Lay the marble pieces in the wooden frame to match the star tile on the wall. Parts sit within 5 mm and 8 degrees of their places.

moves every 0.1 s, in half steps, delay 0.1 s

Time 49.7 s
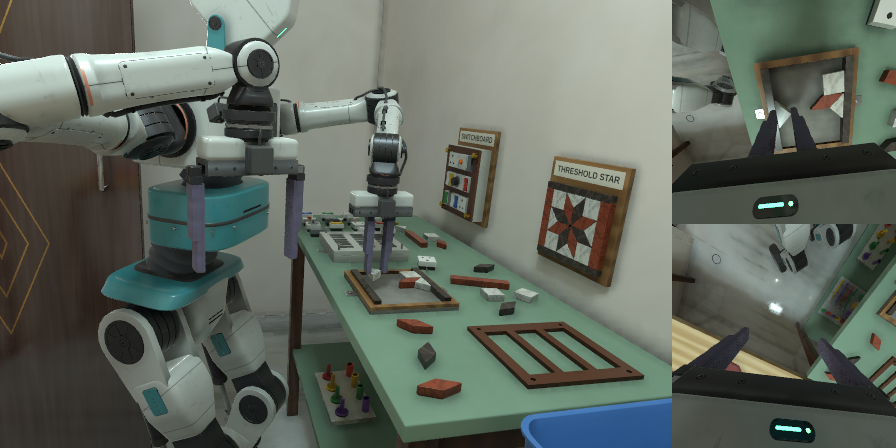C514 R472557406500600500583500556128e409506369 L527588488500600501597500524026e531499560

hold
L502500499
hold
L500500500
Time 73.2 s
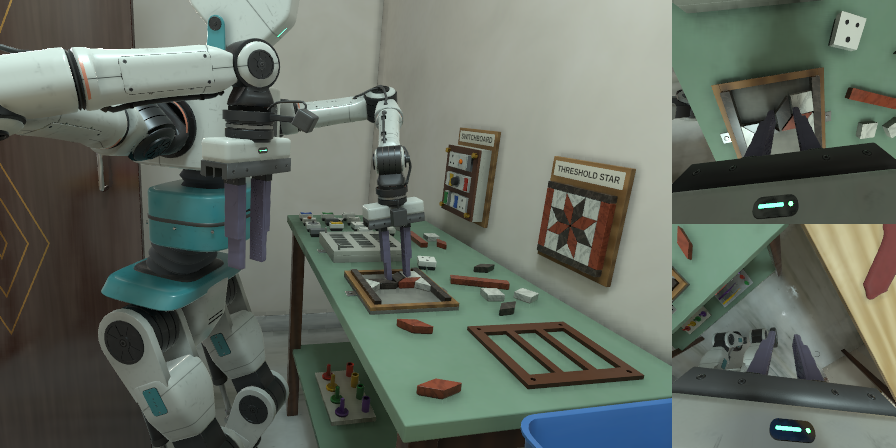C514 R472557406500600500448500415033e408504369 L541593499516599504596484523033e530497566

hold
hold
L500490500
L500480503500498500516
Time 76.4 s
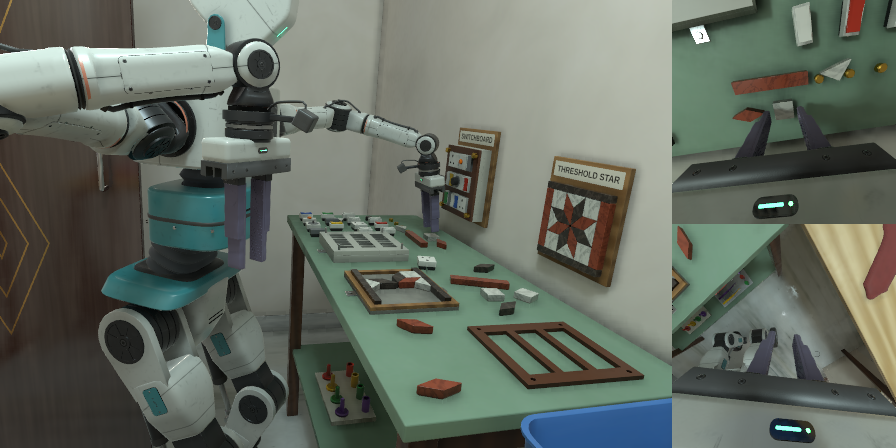C514 R472557406500600500448500415033e408503369 L581590604515599503479500598049e501507623

L500528500
L500526500
L500516500500502500460
L502506499500502500460
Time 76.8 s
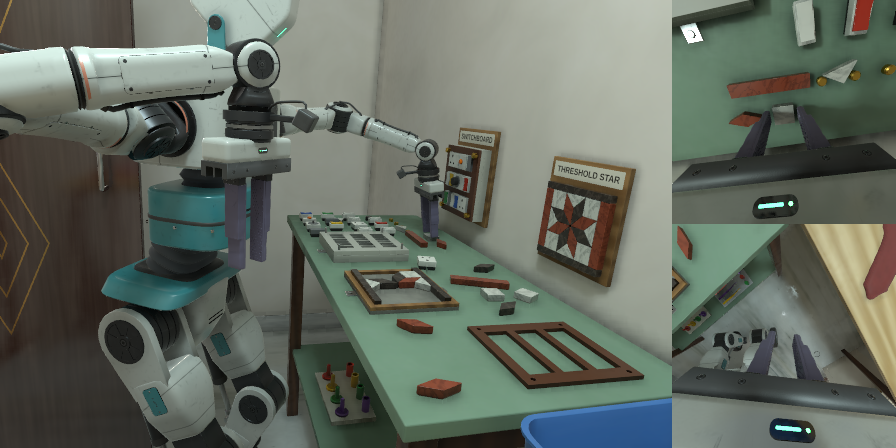C514 R472557406500600500448500415033e408503369 L581595604515599503479500598049e501508622

L499502498500500500460
hold
L500500500
L500500500500500500490
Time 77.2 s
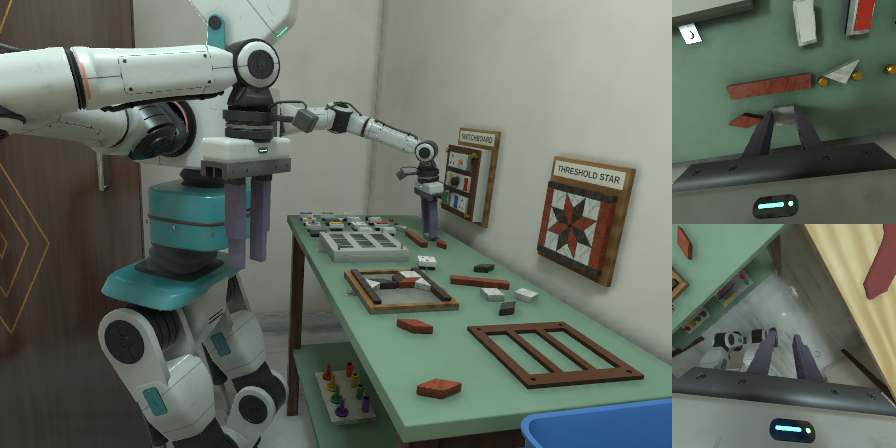C514 R472557406500600500448500415033e408503369 L581596604515599503480500598038e501509622

L500498500500500500490
L500488500500500500490
L500476500
L500462500
L499454498
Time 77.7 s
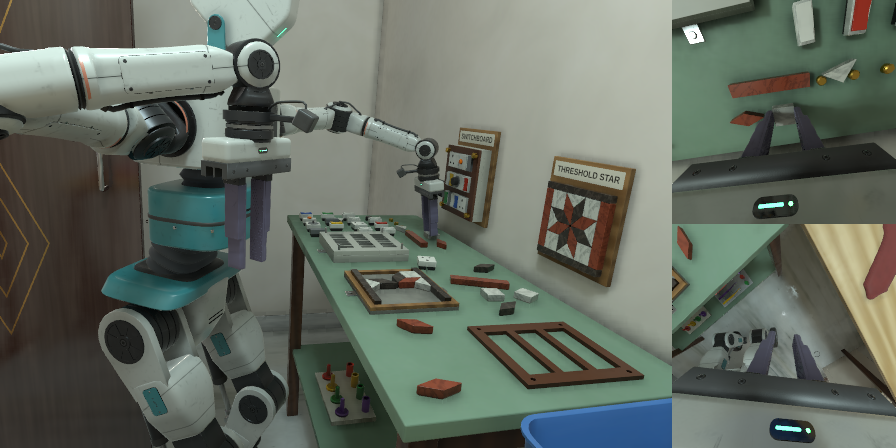C514 R472557406500600500448500415033e408503369 L581593604515599503480500598038e501508623

L491450484
L482452464
L469470441
L457490421
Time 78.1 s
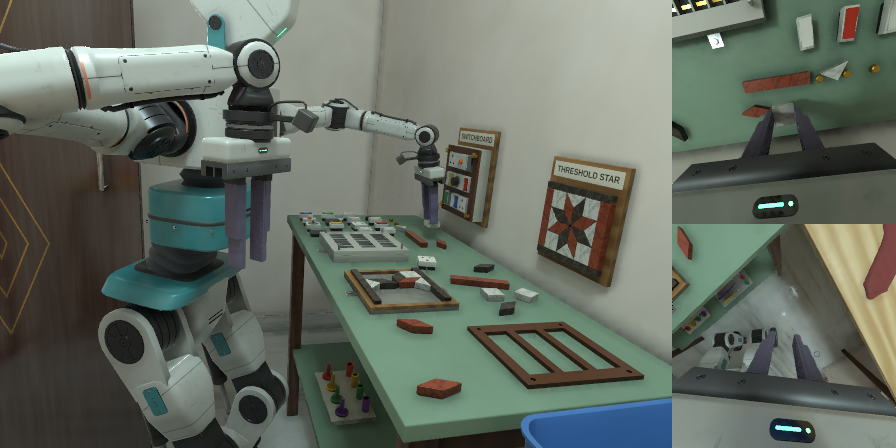C514 R472557406500600500448500415033e408503369 L579583600516599503480500598038e499507624

L449498406e502494499
L443500398498498501500e510484490
L442496392
L442494392
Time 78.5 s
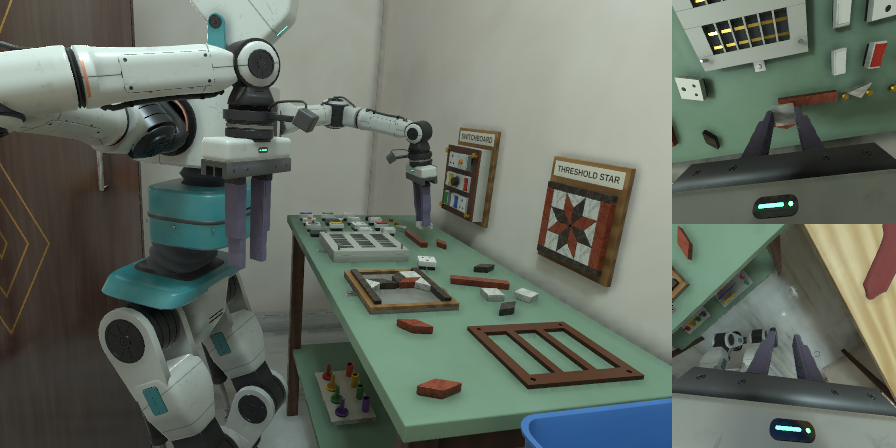C514 R472557406500600500448500415033e408503369 L568581580516599504479500598038e499505624

L442496392
L442498392
L442500392e546476451
L442500392498498501500e549472441
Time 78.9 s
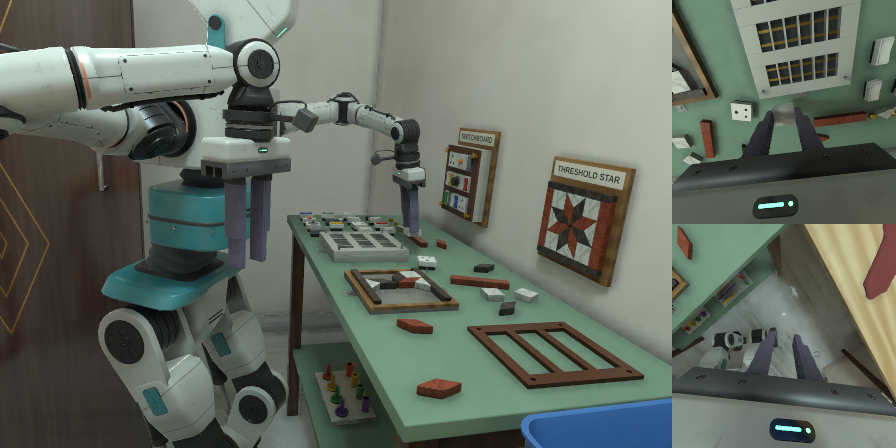C514 R472557406500600500448500415033e408503369 L555580556516599504479499598038e507502617

L442500392e551474430
L442500392e551478420
L443500394e549480410
L443500394e544484403
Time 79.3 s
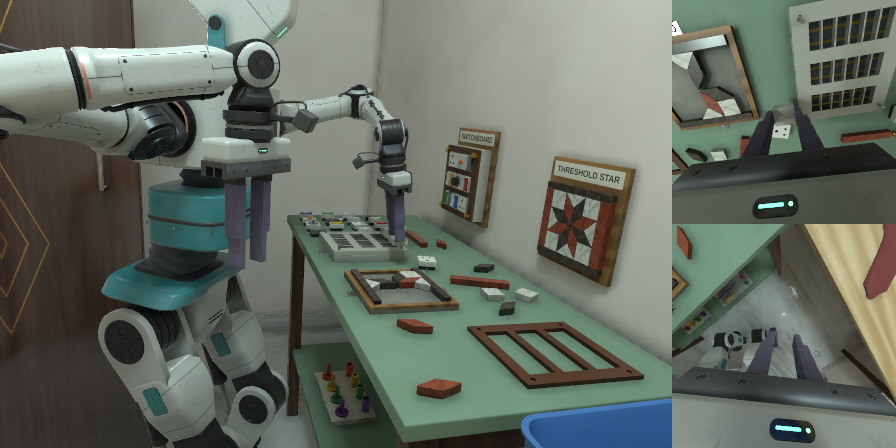C514 R472557406500600500448500415033e408503369 L543580532516599504478499597038e518496601

L443500398e537488399
L448504405e528492400
L458526422498498501500
L470546443
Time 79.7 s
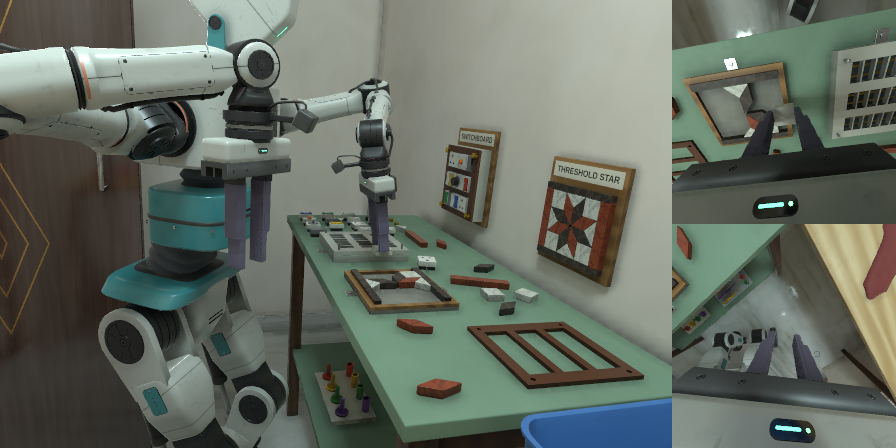C514 R472557406500600500448500415033e408503369 L530581509515599504478499597038e527492578

L480538465
L489518481
L497504492
hold
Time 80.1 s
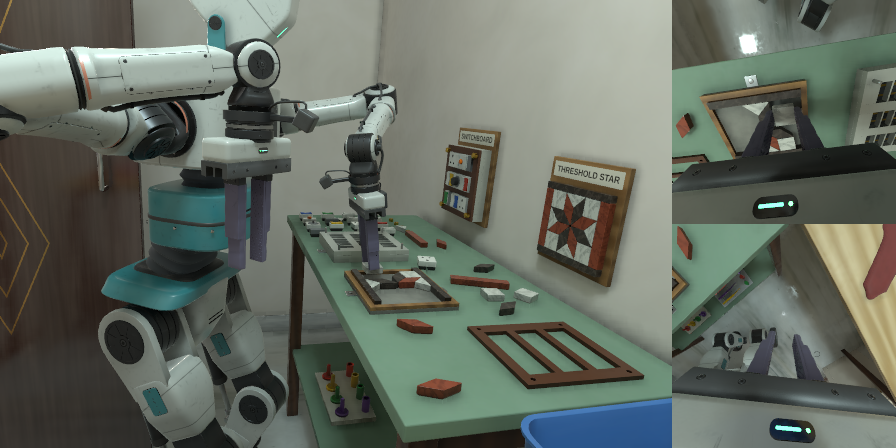C514 R472557406500600500448500415033e408503369 L525588500515599504477500597038e530496567

hold
L500500500
hold
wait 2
L501510502493500497500
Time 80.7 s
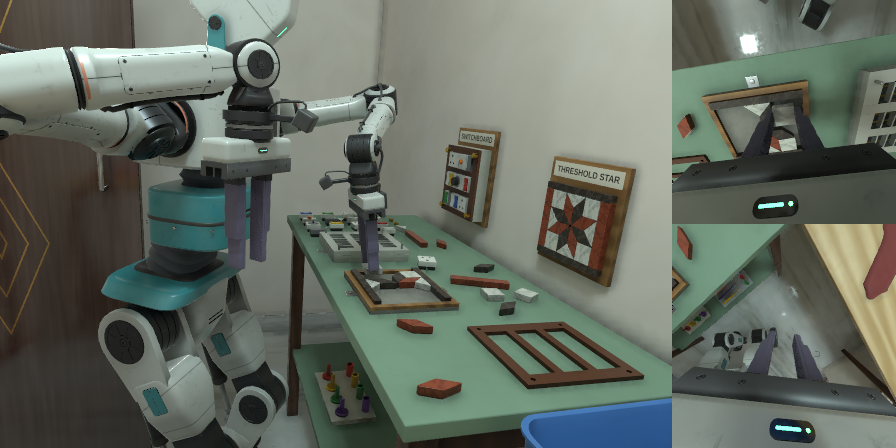C514 R472557406500600500448500415033e408503369 L525588500515599504477500597038e530496567

L498522501488500496500
L497522500483500497500
L498514497483500497500
L495508496489500498500
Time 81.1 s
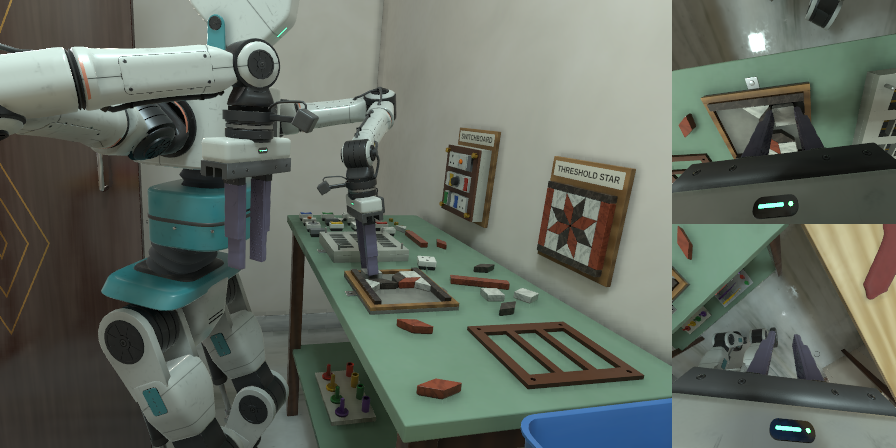C514 R472557406500600500448500415033e408503369 L525592500517598496477508597038e530499571

L498506497496500498510
L499502498499500498507
L500500500
hold
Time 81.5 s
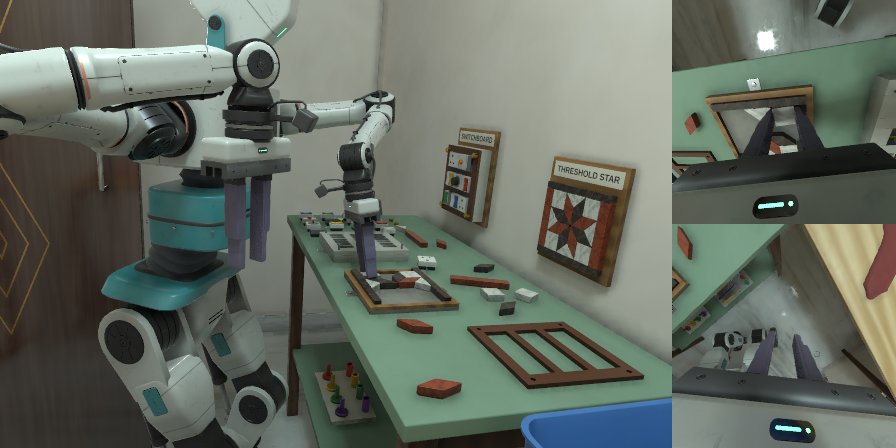C514 R472557406500600500448500415033e408503369 L524593499519598491477514596044e530500574

hold
L501500494
L503500490
hold
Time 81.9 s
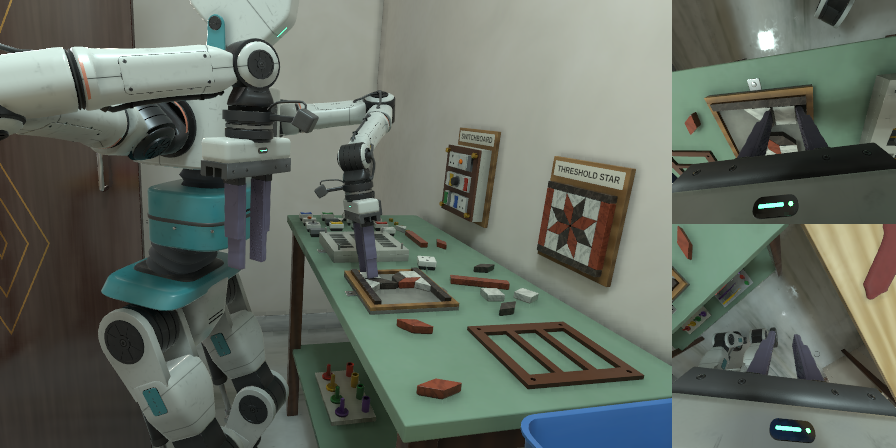C514 R472557406500600500448500415033e408503369 L525593499519598490477514596045e530501573

hold
hold
L500490500e498488501
L501478504500500500534e496482508
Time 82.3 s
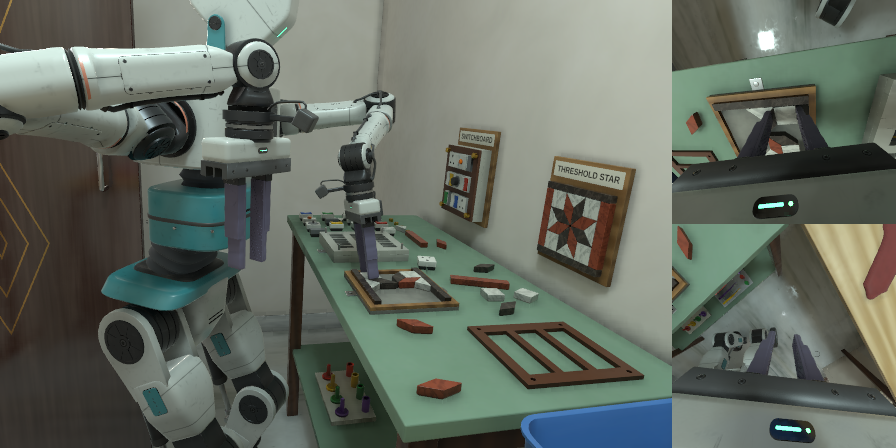C514 R472557406500600500448500415033e408503369 L525593498519598491477514596045e530501573

L509464516e490476521
L522458531502500499500
L537470550503500498500
L550486568505500497500
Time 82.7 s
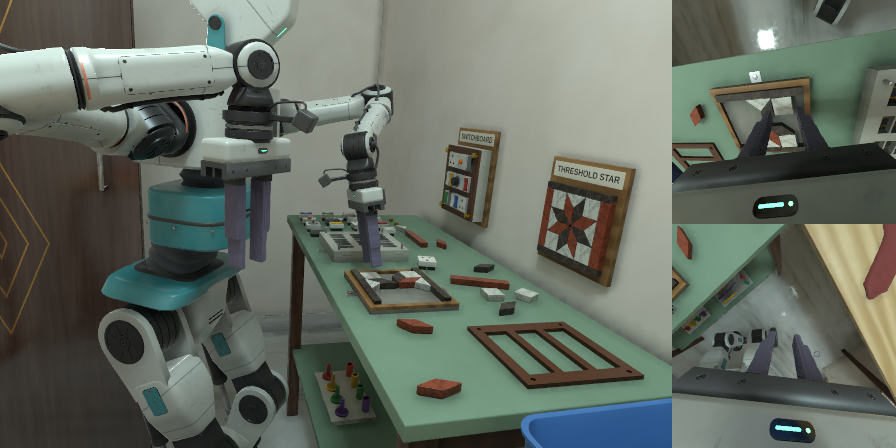C514 R472557406500600500448500415033e408503369 L527586502519598491477514596047e528496578

L559496581505500494500
L565498589507498493500e469502575
L566496591507498493500e464498571
L567492589507500493500
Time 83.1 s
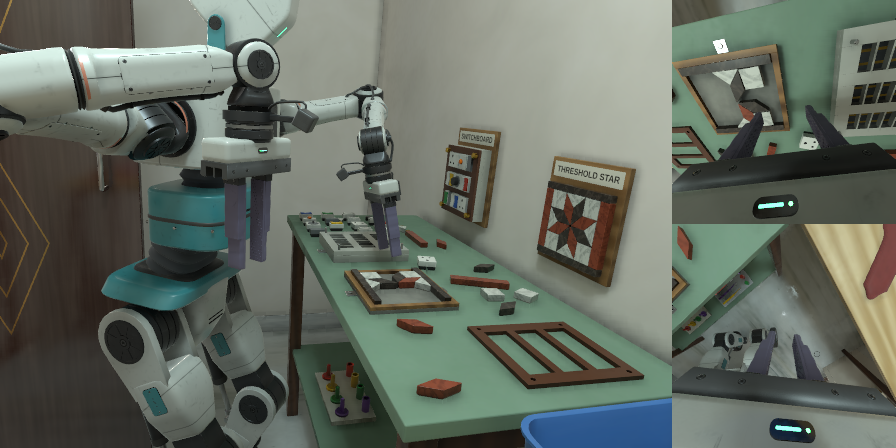C514 R472557406500600500448500415033e408503369 L540584519523597495477511597079e522496594

L569494591507500493500
L569498591507498493500
L569500591507498493500
L566498591507498493500e467510540
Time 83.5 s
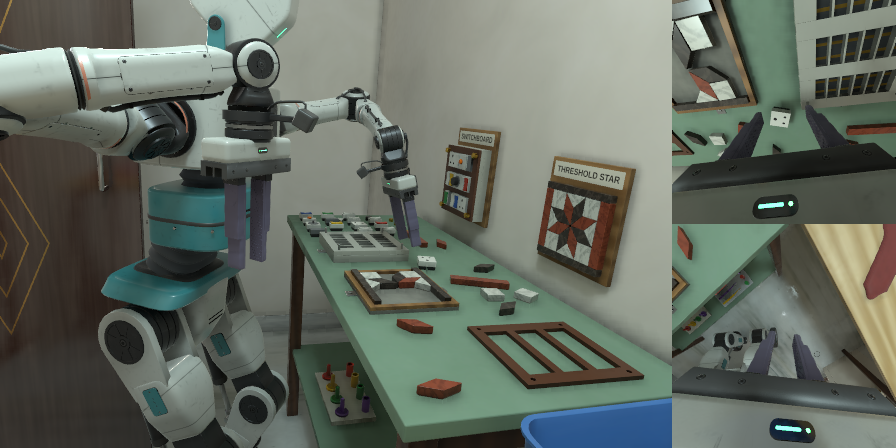C514 R472557406500600500448500415033e408504369 L555583539528596499477508597079e513499609

L566498591507498493500e470506533
L567498589507500493500
L567500592507500493500
L567502589507498493500
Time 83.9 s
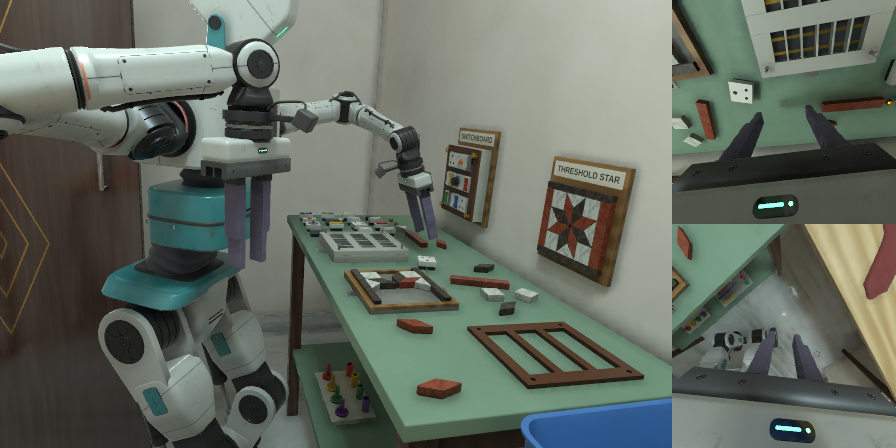C514 R472557406500600500448500415033e408503369 L570583560533594504477504597079e506501617

L564512585507498493500
L559522581504498492500
L549526566505498494500
L537524550504500495500
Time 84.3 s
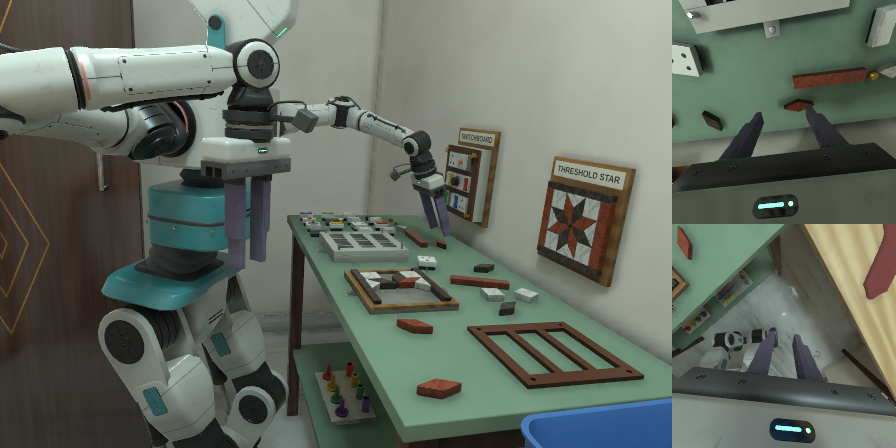C514 R472557406500600500448500415033e408503369 L584585579537593508476501597079e503505621

L523518530502500496500
L511510516
L506504505
hold
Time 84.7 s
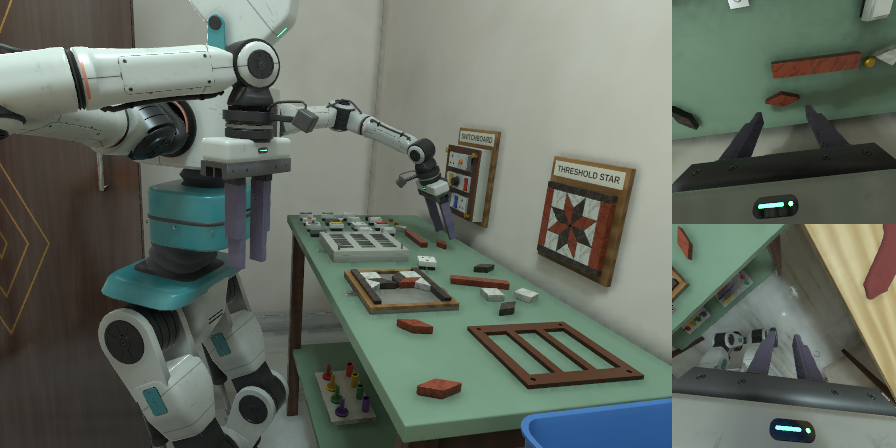C514 R472557406500600500448500415033e408503369 L589590587539592510476500597079e503507621

L499500498
hold
hold
hold
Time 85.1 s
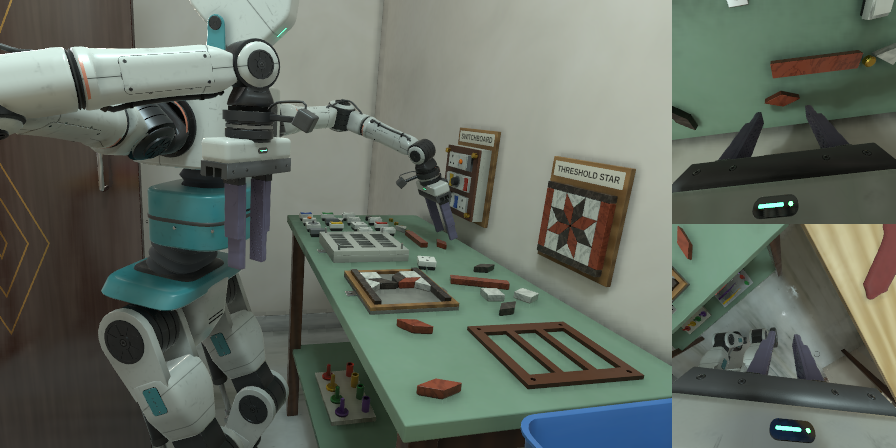C514 R472557406500600500448500415033e408503369 L590590587539591510476500597079e503507621

L500518500
L500534500
L500530500
L500518500
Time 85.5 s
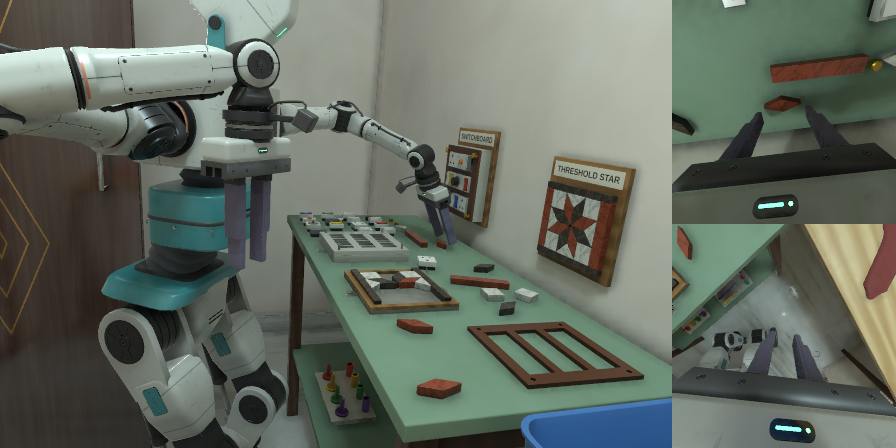C514 R472557406500600500448500415033e408503369 L590594587539591510476500597079e504508620

hold
L500502500
L500500500500500500460
L500500500500500500460
L500500500500500500460
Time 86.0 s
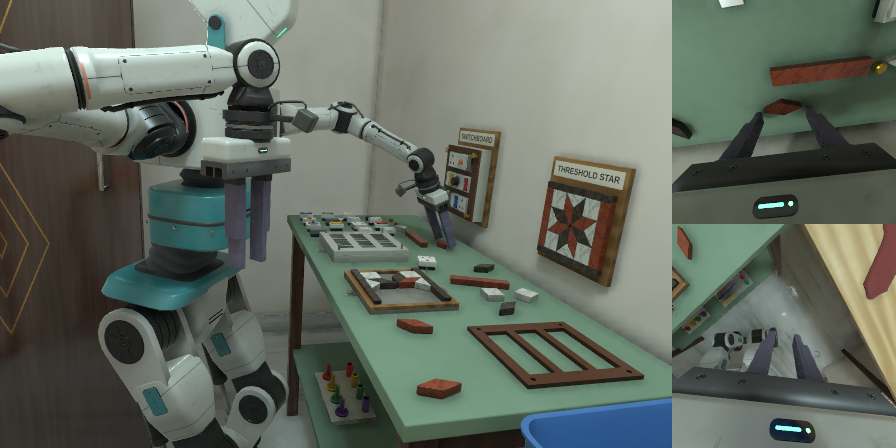C514 R472557406500600500448500415033e408503369 L590596587539591510476500597079e504508620

hold
L500500500500500500460
L500500500500500500460
L500500500500500500461
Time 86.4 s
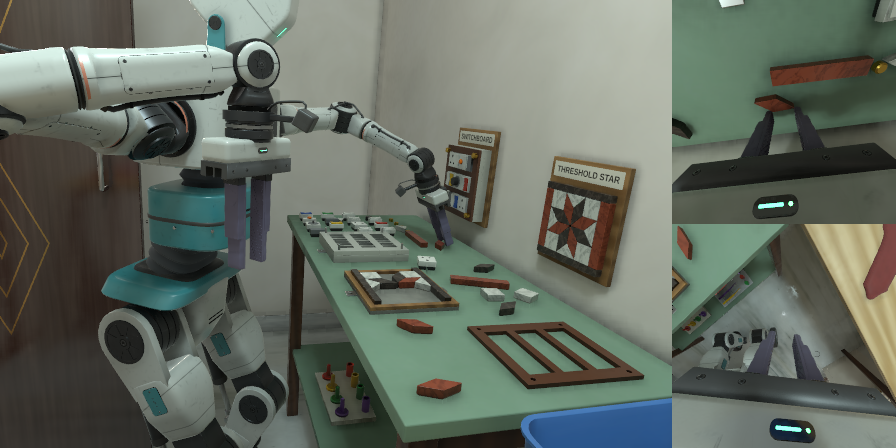C514 R472557406500600500448500415033e408503369 L590596587539591510476500597039e504508620

hold
hold
hold
L500498500
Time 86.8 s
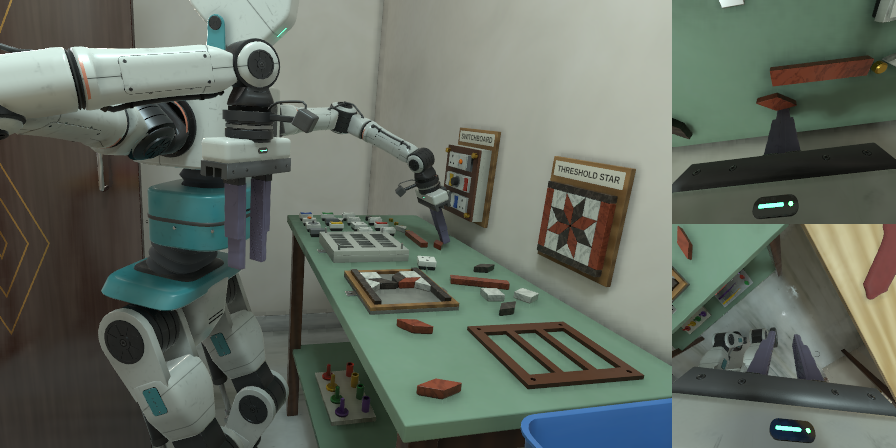C514 R472557406500600500448500415033e408503369 L590596587539591510476500597000e504508620

L500488500
L500476500
L500464500
L498456497
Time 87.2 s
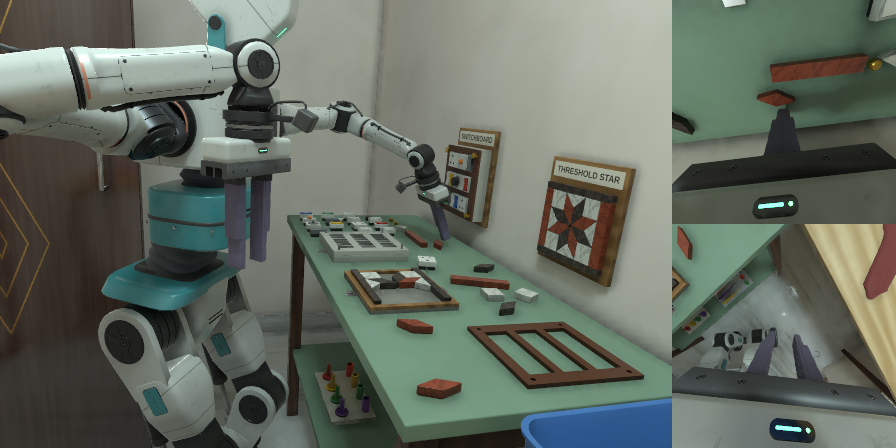C514 R472557406500600500448500415033e408503369 L590592587540591510476500597000e504508621

L491458484
L483468468
L473484448
L466500431
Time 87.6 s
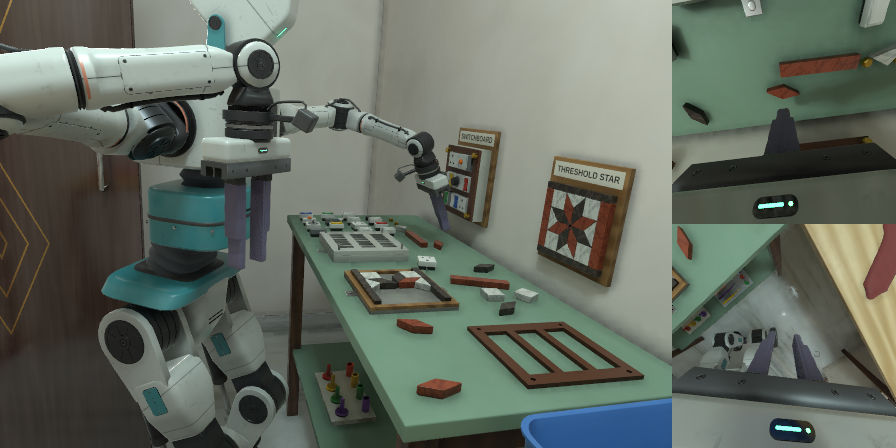C514 R472557406500600500448500415033e408503369 L587584582540591510476500597000e503506621

L466516434e521490481
L472524446
L483524465
L487526482
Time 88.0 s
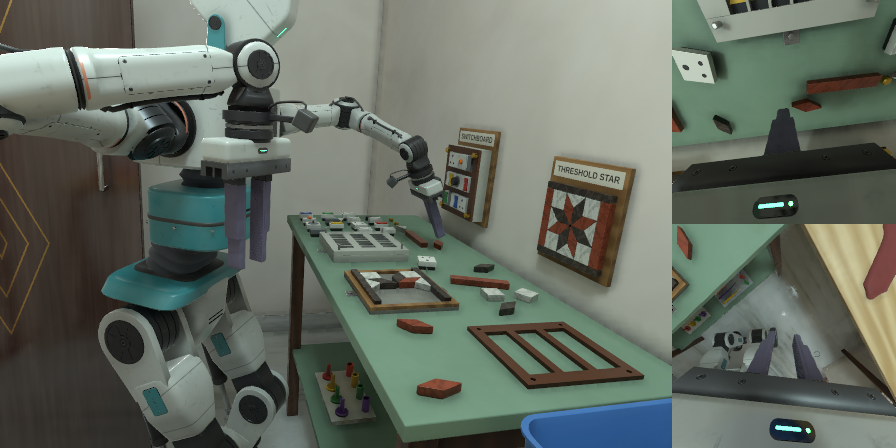C514 R472557406500600500448500415033e408503369 L580587569540591510476500597000e507505618

L495530493
L499534498
L500526500
L501516502
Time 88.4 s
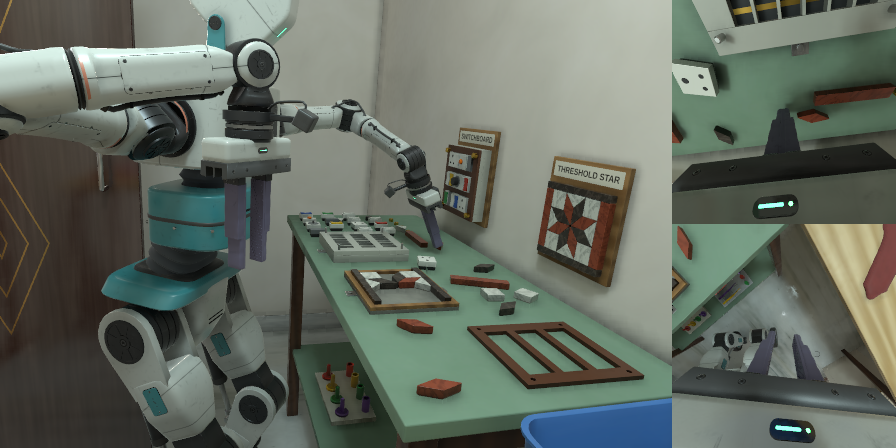C514 R472557406500600500448500415033e408503369 L579594567539591510476500597000e509507616

L502508499
L500504500500500500540
L500502500500500500540
L500500500500500500540
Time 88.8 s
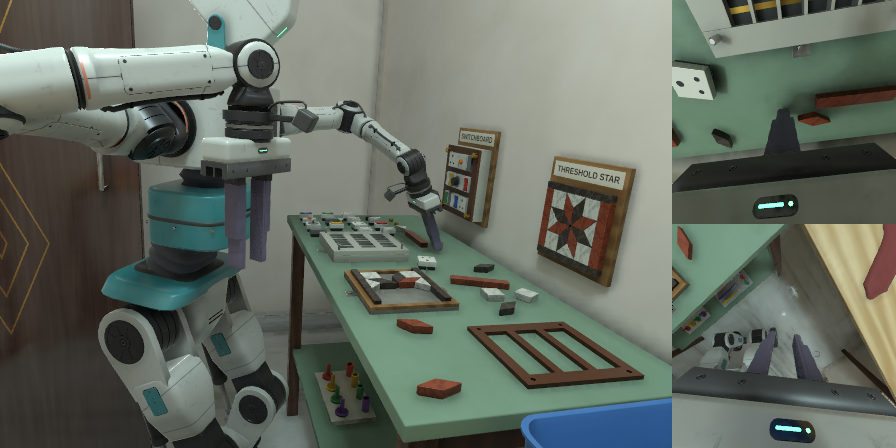C514 R472557406500600500448500415033e408503369 L579596567540591510476500597000e509507616

L500500500500500500540
L500500500500500500540
L500500500500500500540
L500500500500500500539
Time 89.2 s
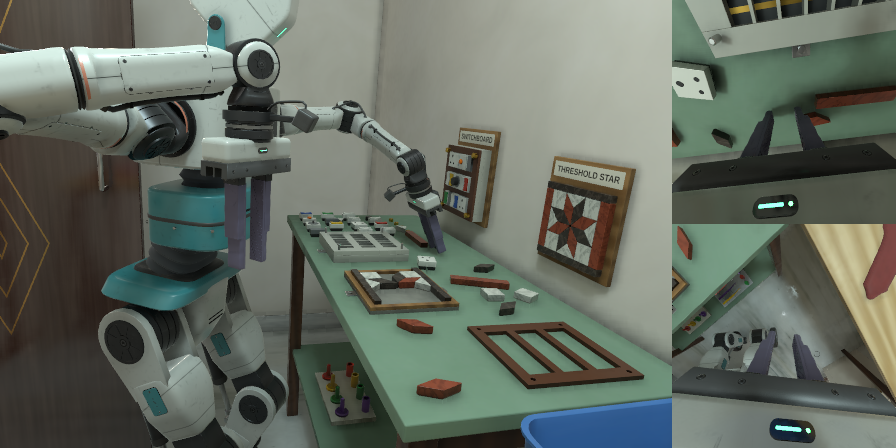C514 R472557406500600500448500415033e408503369 L579596567540591510476500597050e509507616

hold
hold
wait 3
L500476500
L499456498500502500460
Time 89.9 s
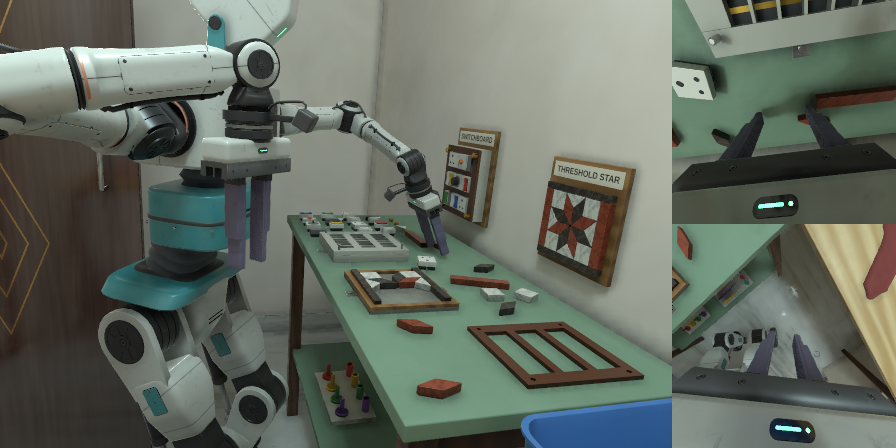C514 R472557406500600500448500415033e408503369 L579596567540591510476500597079e509507616

L497466500499514506460
L497486500500526510460
L497496500499544516500
L494500499500560522476e495494503
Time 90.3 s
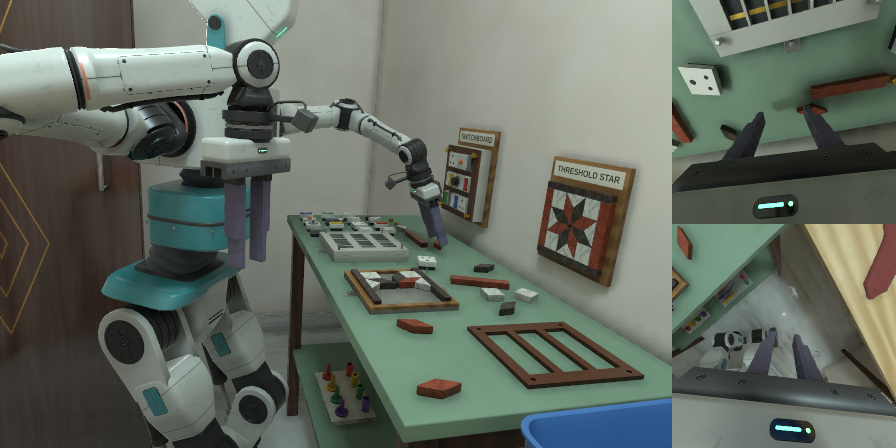C514 R472557406500600500448500415033e408503369 L579589567537593506486500599062e507506618

L493504500504572527500
L490504497508580526500
L490504497513580525500
L490502497513574522500
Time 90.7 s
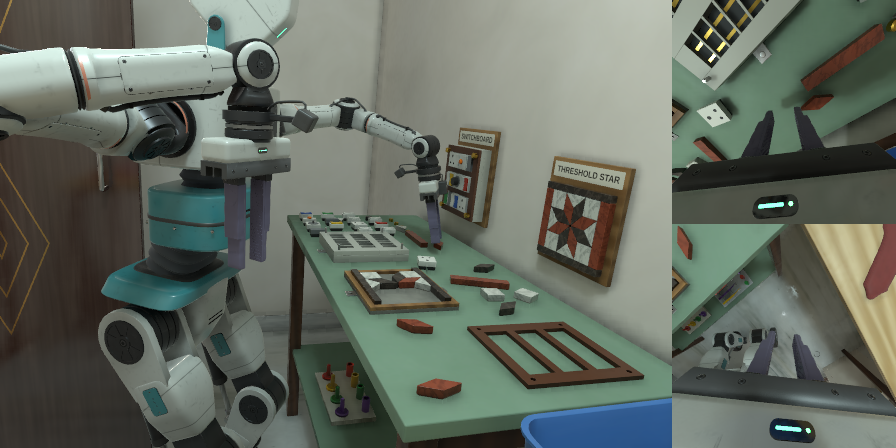C514 R472557406500600500448500415033e408504369 L577590567518598493538499592038e508505617

L493502497513560518500e529492465
L494502499512546511500
L497504500509530506500
L498506501505516504500
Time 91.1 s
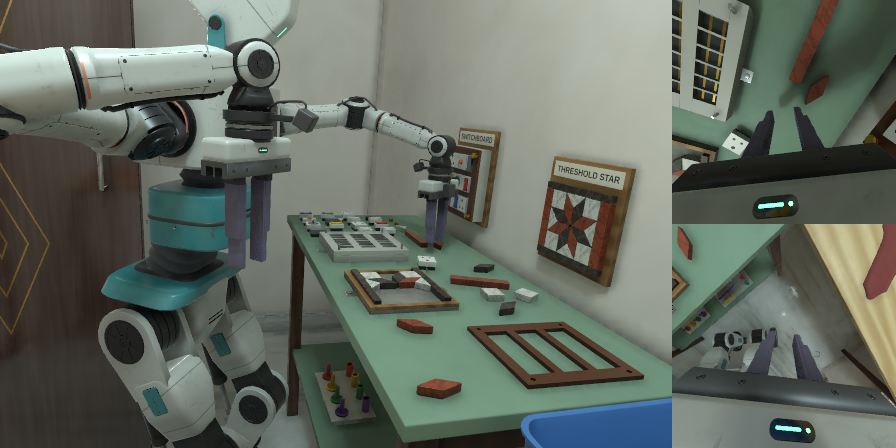C514 R472557406500600500448500415033e408503369 L576590566502600498576500565038e515504609

L500504500
hold
hold
hold
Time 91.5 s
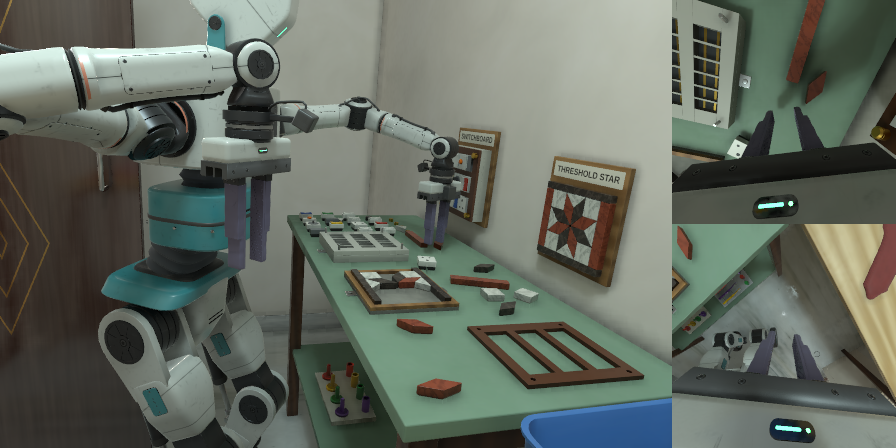C514 R472557406500600500448500415033e408503369 L575591566500600500580500560038e516505608

hold
L503486508504512502500
L506476515508526504500
L512482524515540507500
L515492531520552508500e520488469
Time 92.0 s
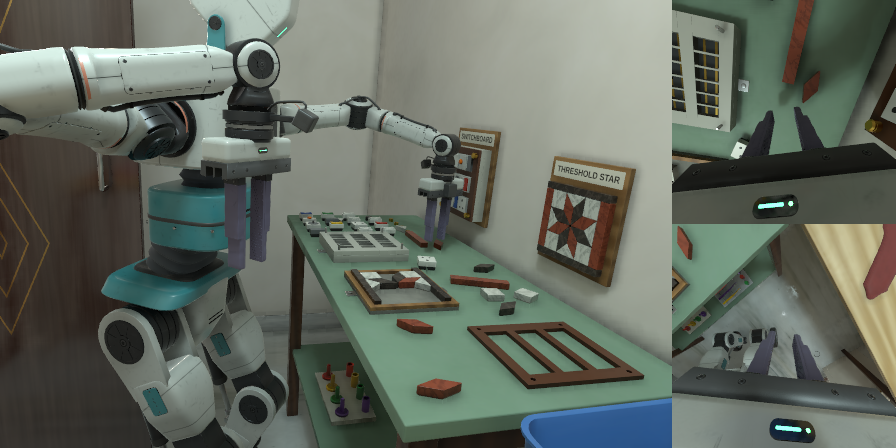C514 R472557406500600500448500415033e408503369 L576588568498600503586500552038e516504607

L511498536523562508500
L509498540526568506500
L517498542527568501500
L526498540525564497500
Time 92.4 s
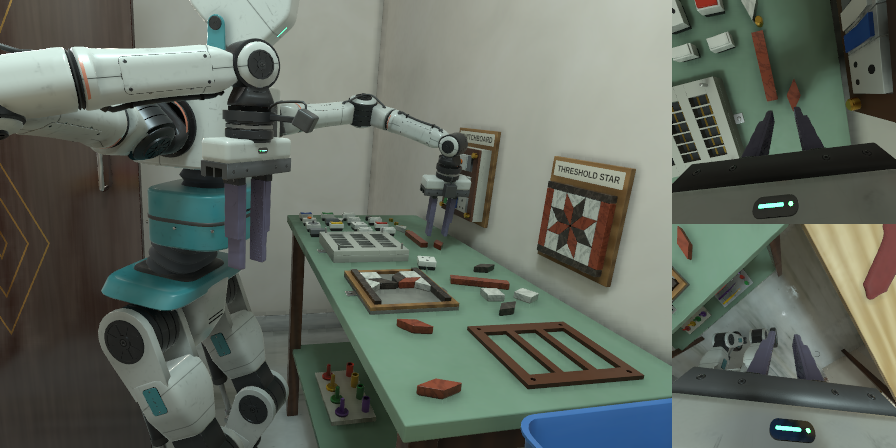C514 R472557406500600500448500415033e408503369 L579587576498598521600500508038e519502602

L522508536520552498500
L514516524515538497500
L508514514509524496500e495510511
L503508508505514497500e495512511
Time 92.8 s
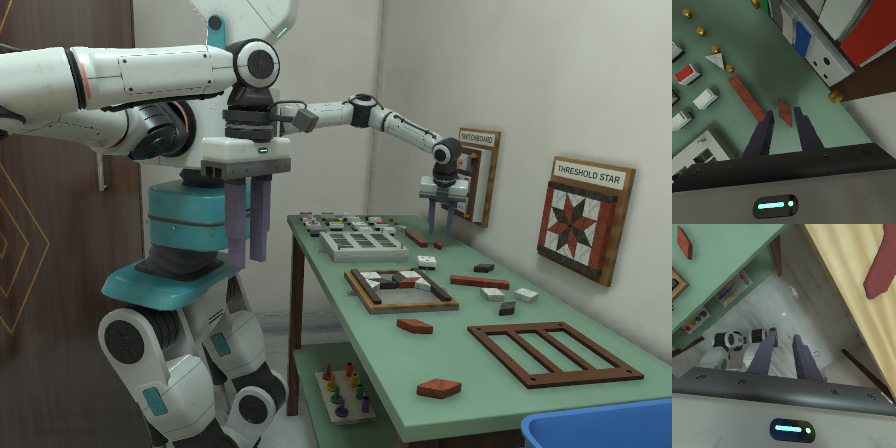C514 R472557406500600500448500415033e408503369 L583589583511593535595500468038e519502603

L501504504e500504503
hold
L502500499
hold
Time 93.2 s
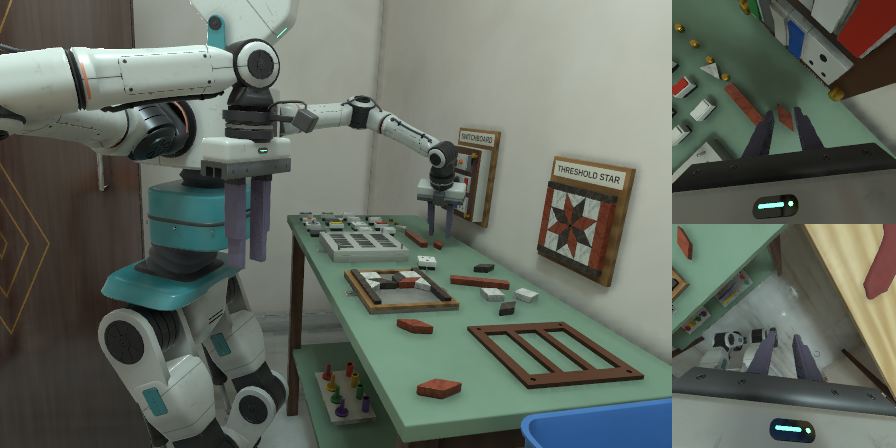C514 R472557406500600500448500415033e408504369 L584590585515592536592500462038e518503605

hold
hold
L500516500
L500530500
L500528500
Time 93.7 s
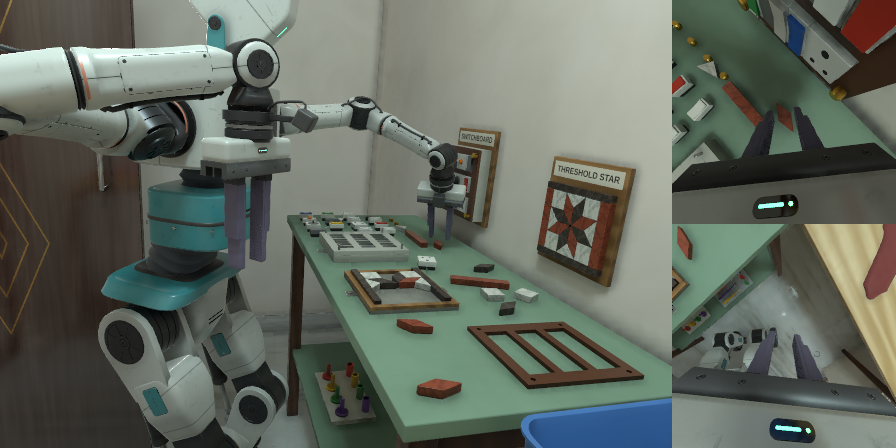C514 R472557406500600500448500415033e408504369 L584592585515592536593500462038e518504604

L500518500500500500462
hold
hold
L500500500
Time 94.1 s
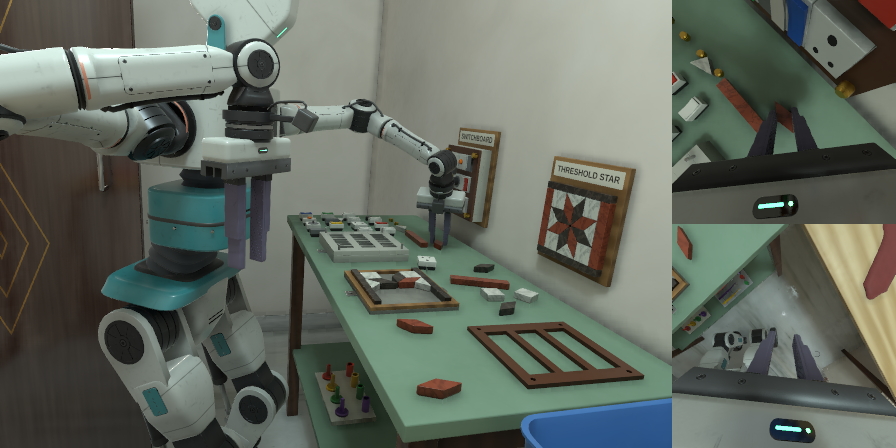C514 R472557406500600500448500415033e408504369 L584595584515592536592500462027e519506604

L500498500
L500488500
L500476500
L500462500
